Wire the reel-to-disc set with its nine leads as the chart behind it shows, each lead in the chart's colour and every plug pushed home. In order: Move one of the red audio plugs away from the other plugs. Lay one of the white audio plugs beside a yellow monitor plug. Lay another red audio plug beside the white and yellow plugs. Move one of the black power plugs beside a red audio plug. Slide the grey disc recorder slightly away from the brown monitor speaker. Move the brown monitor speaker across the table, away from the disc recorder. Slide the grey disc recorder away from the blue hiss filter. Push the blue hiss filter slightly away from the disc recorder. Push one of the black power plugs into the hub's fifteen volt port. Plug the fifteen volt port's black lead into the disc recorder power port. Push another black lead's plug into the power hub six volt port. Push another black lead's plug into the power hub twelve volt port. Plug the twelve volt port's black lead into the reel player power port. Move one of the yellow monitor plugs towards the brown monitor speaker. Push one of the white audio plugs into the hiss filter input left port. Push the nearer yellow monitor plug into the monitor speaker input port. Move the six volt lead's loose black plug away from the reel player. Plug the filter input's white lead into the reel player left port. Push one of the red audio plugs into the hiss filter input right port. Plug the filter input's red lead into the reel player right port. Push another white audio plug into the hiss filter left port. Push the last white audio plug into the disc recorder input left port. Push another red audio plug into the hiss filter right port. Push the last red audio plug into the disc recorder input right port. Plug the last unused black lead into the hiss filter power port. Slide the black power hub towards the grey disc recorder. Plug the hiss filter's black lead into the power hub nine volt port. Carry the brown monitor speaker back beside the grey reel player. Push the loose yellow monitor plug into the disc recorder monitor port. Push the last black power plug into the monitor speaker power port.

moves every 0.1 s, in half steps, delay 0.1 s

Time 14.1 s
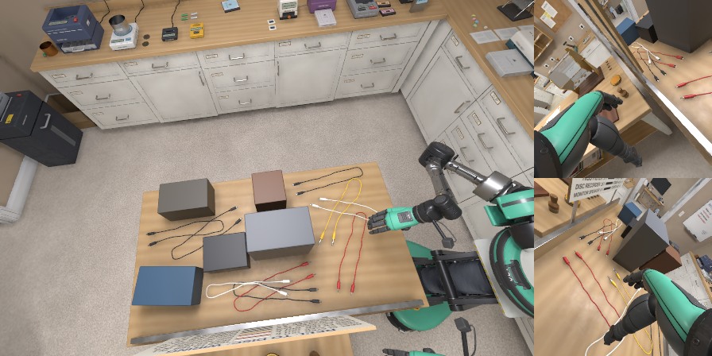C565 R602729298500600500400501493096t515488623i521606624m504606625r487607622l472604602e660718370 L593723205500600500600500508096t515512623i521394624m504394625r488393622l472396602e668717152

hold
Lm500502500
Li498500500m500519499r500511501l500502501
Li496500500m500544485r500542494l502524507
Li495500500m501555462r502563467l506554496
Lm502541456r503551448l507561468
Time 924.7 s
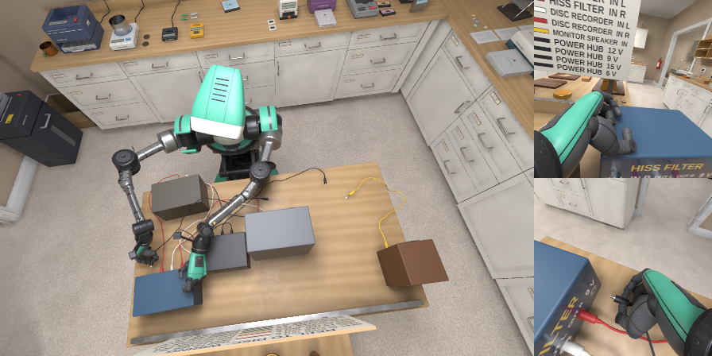C565 R362772274534586461406529483000t517535606i519556608m507545563r490543556l478542551e332726374 L408747251440560447458532585015t521474605i517431608m506457574r490460566l479461560e481738362

Lt491510501
Lt492509500
Lt491510501
Lt492509500
Lt491510501
Lt492509500
hold
hold
Lt491510501
Lt492509500
Lt491510501
Lt492509500
Lt491510501
Lt492509500
Lt491510501
Lt492509500
hold
hold
Lt491510501
Lt492509500
Lt491510501
Lt492509500
Lt491510501
Lt492509500
Lt491510501
Lt492509500
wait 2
Rt505523485r500501500 Lt491510501
Lt492509500
Lt491510501
Lt492509500
Lt491510501
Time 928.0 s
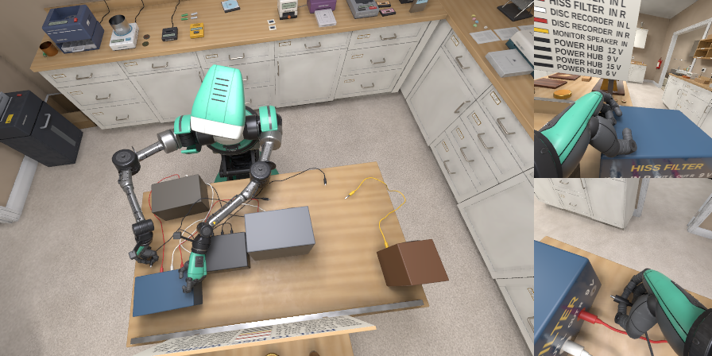C565 R362772275534586461406529483000t518535606i519556608m507545563r490543556l478542551e332726374 L408747251440560447458532585015t521474605i517431608m506457574r490460566l479461560e481738362

Lt492509500
hold
hold
Lt491510501
Lt492509500
Lt491510501
Lt492509500
Lt491510501
Lt492509500
Lt491510501
Lt492509500
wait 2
Lt491510501
Lt492509500
Lt491510501
Lt492509500
Lt491510501
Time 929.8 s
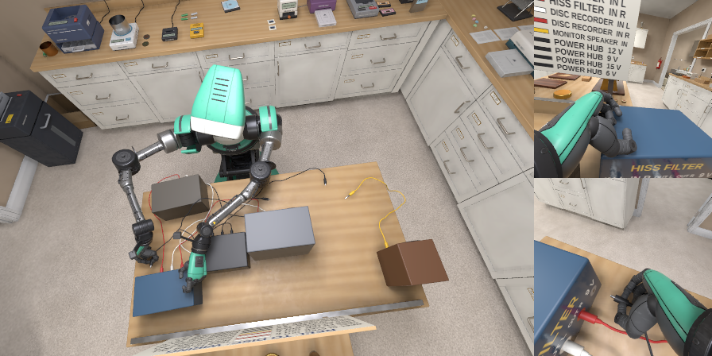C565 R362772275534586461406529483000t518535606i519556608m507545563r490543556l478542551e332726374 L408747251440560447458532585015t521474605i517431608m506457574r490460566l479461560e481738362

Lt492509500
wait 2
Lt491510501
Lt492509500
Lt491510501
Lt492509500
Lt491510501
Lt492509500
R500502491505498502500
R503502486510498502500
R505502476516498502500
R505502472519498503500
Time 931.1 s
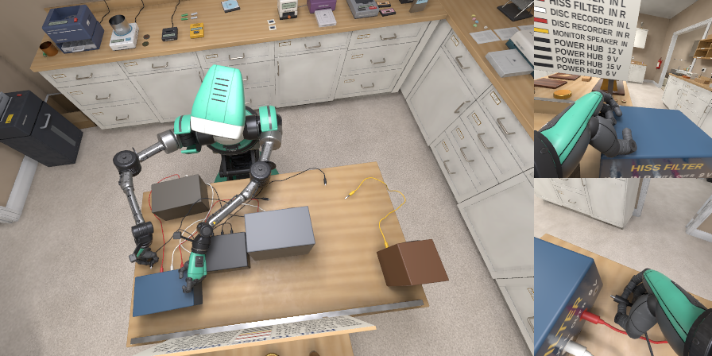C565 R362772273533588466406529483000t518535606i519556608m507545563r490543556l478542551e334726372 L408747251440560447458532585015t521474605i517431608m506457574r490460566l479461560e481738362

R504502474517498504500 Lt491510501
R503502481512498503500 Lt492509500
R500504489507500501500 Lt491510501
Lt492509500
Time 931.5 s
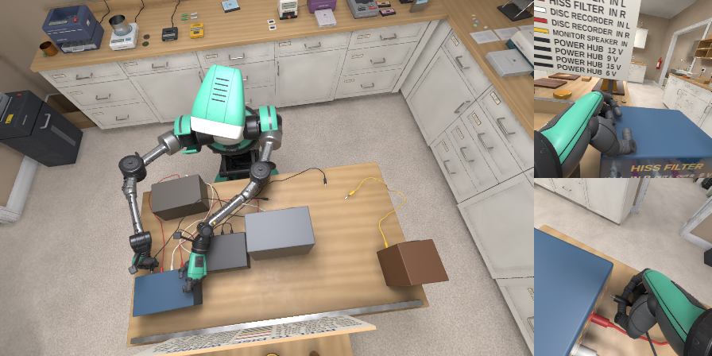C565 R363772269532592476405529485000t518535606i519556608m507545563r490543556l478542551e343725365 L408747251440560448458532585015t521474605i517431608m506457574r490460566l479461560e481738362

R499502498500500500500 Lt491510501
Lt492509500
hold
Ri506478482
Lt491510501
Lt492509500
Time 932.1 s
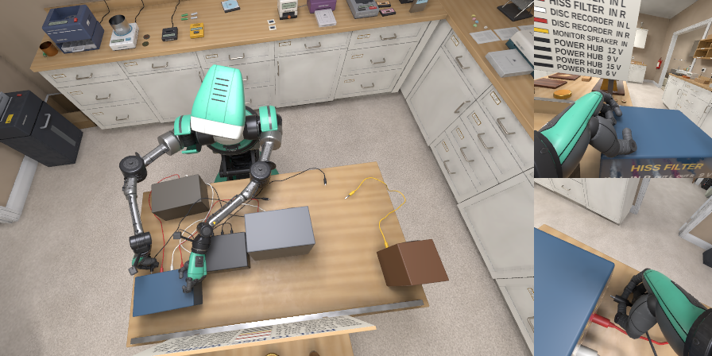C565 R363772269532592476405529485000t518535606i519556608m507545563r490543556l478542551e344725365 L408747251440560447458532585015t521474605i517431608m506457574r490460566l479461560e481738362

Lt491510501
Lt492509500
Lt491510501
Lt492509500
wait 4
Lt491510501
Lt492509500
Lt492510501
Lt492509500
Lt491510501
R499504494 Lt492509500
R499504487500498500500 Lt491510501
R500504485499496498500 Lt492509500
R499502487
R500502489
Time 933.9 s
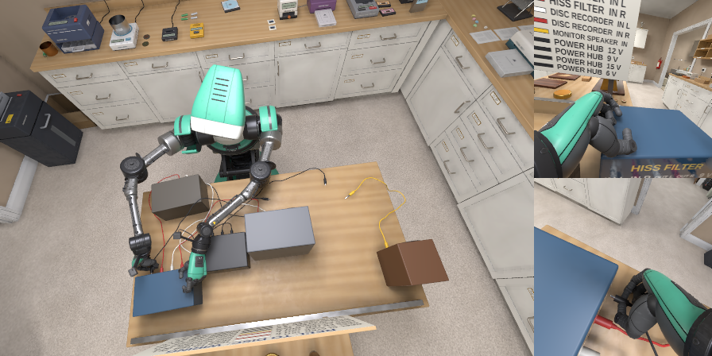C565 R364773267532592476406529484000t518535606i519556608m507545563r490543556l478542551e345726364 L408747251440560447458532585016t521474605i517431608m506457574r490460566l479461560e481738362

R501502488
R501504488
R501502488
R501502488
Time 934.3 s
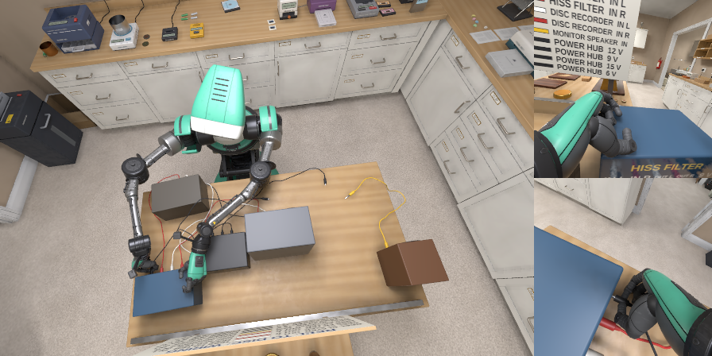C565 R364773266533592476406529484000t518535606i519556608m507545563r490543556l478542551e346726363 L408747251440560447458532585015t521474605i517431608m506457574r490460566l479461560e481738362

R498504496
R499504498 Lt492510500
Lt492510501
Lt492510500
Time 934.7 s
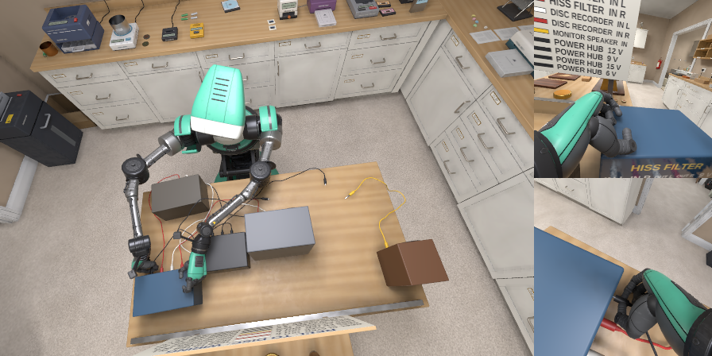C565 R364773266533591476406529484000t518535606i519556608m507545563r490543556l478542551e346726363 L408747251440560447458533585015t521474605i517431608m506457574r490460566l479461560e481738362

Lt492510501
Lt492509500
Lt492510501
Lt492509500
Lt492510501
Lt492509500
Lt492510501
Lt492509500
Lt492510501
Lt492509500
Lt492510501
Lt492509500
Lt492510501
Lt492509500
Lt492510501
R500502496t503523486i506478481 Lt492509500
R501502493500500500500 Lt492510501
R502502490500502500500 Lt492509500
R504502485500504500500 Lt492510501
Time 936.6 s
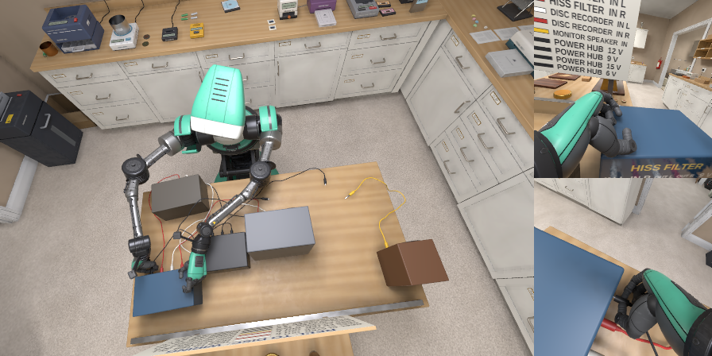C565 R364773265532591476406529484000t518535606i519556608m507545563r490543556l478542551e346726363 L408747251440560447458533585015t521474605i517431608m506457574r490460566l479461560e481738362

R505504482500504500500 Lt492510500
R507504482500504500500 Lt492510501
R506504480500504500500 Lt492510500
R507504477500504500500 Lt492510501
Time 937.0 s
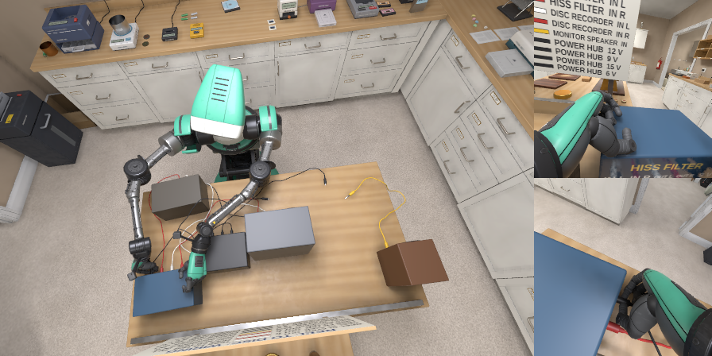C565 R364772264531591475405529488000t516536606i519556608m507545563r490543556l478542551e349726361 L408746251440560447458533585015t521473605i517431608m506457574r490460566l479461560e481738362

R509504476500504500500t506523484i506478483 Lt493510500
R506504480 Lt493511501
L493522494t493510500
Lt493511501
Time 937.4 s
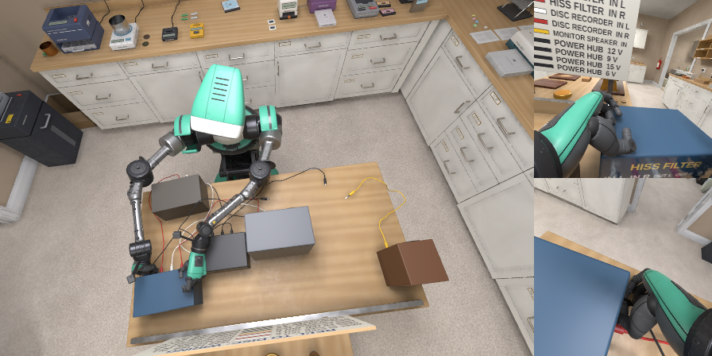C565 R364772262531591474405529490000t514536605i519556608m507545563r490543556l478542551e352727359 L408746252440560447458533585015t521474605i517431608m506457574r490460566l479461560e480738362

Lt493510500
L495524493t493510501
Lt493510500
Lt493510501
Lt494510500
Lt494510501
Lt494510500
Lt493510501
Lt493510500
L493524494t493510501
Lt493510500
Lt493510501
Lt493510500
Lt493510501
Lt493510500
Lt493510501
Lt493510500
Lt493510501
Lt493510500
Lt493510501
Lt493510500
Lt493510501
Lt493510500
Lt493510501
Lt493510500
Lt493510501
Lt493510500
Lt493510501
Lt493510500
Lt493510501
Lt493510500
Lt493510501
Lt493510500
Lt493510501
Lt493510500
Lt493510501
Lt493510500
Lt492510501
Lt493510500
Lt492510501
Lt493510500
Lt492510501
Lt493510500
Lt492510501
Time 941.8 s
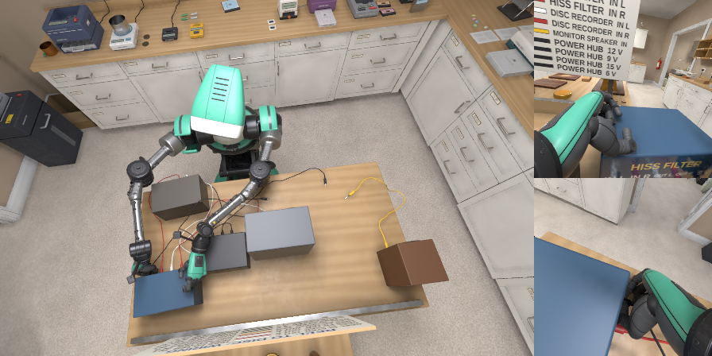C565 R364772262531591473405529490000t514536605i519556608m507545563r490543556l478542551e352727359 L408747251440560447458533585015t522474605i517431608m506457574r490460566l479461560e481738362

Lt493510500
Lt492510501
Lt493510500
Lt492510501
Lt493510500
Lt492510501
Lt492510500
Lt492510501
Lt492510500
Lt492510501
Lt492510500
Lt492510501
Lt492510500
Lt492510501
Lt493510500
Lt492510501
Lt492510500
Lt492510501
Lt492510500
Lt492510501
Lt492510500
Lt492510501
R506506489t505516490i504483489 L495522493t491517501i499494500
R504504494500494500500t501505498i501494498 L493514494t489522503i499490501
R502504499500490500500t500499500i500500501 L494504496t488522503i499491501
R503504501t500498500i500501500 L496490500498500496500t487519501
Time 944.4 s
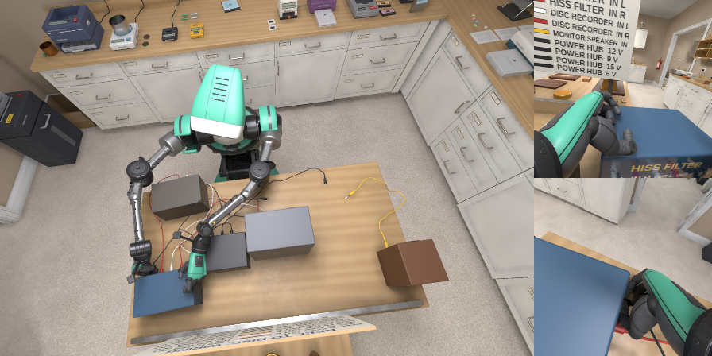C565 R364772262531591473405529489000t514536605i518557608m507545563r490543556l478542551e351726360 L408746251440560447458533585022t521478608i516425608m506457574r490460566l479461560e480738362

R503504501t500498500i500501500 L503480501499500494500t488513499
R502498505t500497500i500501499 L516476506501502488500t492506498
R500488515t500493502i499506499m500499502r500499502l500499501 L528480514507502482500t498499499
R498474529501498502500t502490502i499510499m500499506r500498504l500499503 L537492521512502477500t505492500
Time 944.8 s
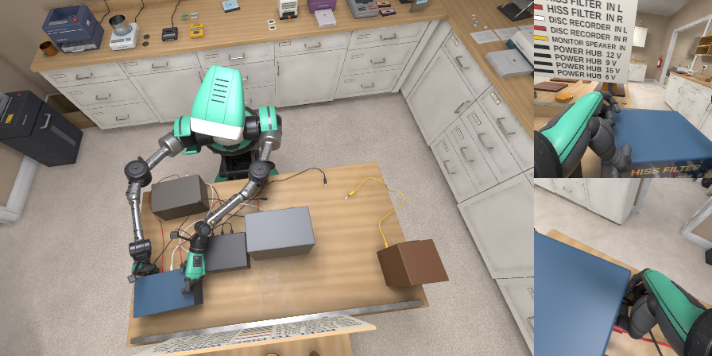C565 R364773262532591475405529486004t514533605i518560608m507545563r490543556l478542551e349726361 L409743251443564449460533585042t509495609i516421609m506457574r490460566l479461560e481736362

R494464542501496502500t502495501i499510499m500498507r500497505l501498506 L542498525515502474500t506492500
R491454554499492503500t502499500i499504500m500499507r500499506l500500504 L544504526516502471500t505494500
R487448565497488503500i500499500m499500505l500500502e442480556 L544506525515504469500
R483440575495482504500m499500504r500501503l500500502e437482565 L545506524515504469500
